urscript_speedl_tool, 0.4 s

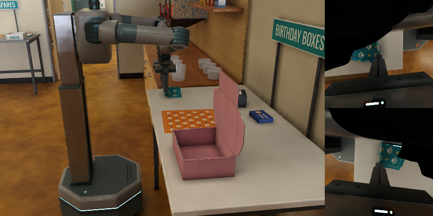R 11 623 1939, 0 100 0, 99 0 13, 2. L -3 622 2040, 0 100 0, -99 0 -13, 2. Base. Camera 1474, -1 36 93, 100 1 0

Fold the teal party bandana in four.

speedl(in_tool([-0.001, -0.029, 0.033, 0.00, 0.00, 0.00]), a=5) # right
rq_move(229) # right
speedl(in_tool([0.001, 0.027, 0.032, 0.00, 0.00, 0.00]), a=5) # left
rq_move(227) # left
set_base([0.000, 0.000, 0.000])
